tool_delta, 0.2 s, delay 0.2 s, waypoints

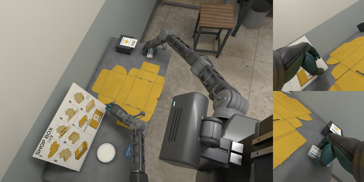R 13 1152 881, -1 100 0, -98 -1 19, 37, tips 15 22 124, 21 74 125, 4 75 125, -13 75 122. L -228 1094 426, -49 78 37, 63 62 -47, 39, tips 15 -20 125, 21 -74 126, 4 -75 126, -12 -75 122. Base. Camera 1973, -7 89 45, 100 8 0

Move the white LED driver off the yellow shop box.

R499501509500499499486t502515496i499491498m500497499r500498500 L501500500500500500501t500500500i500500500m500500500r500500500 B499500500
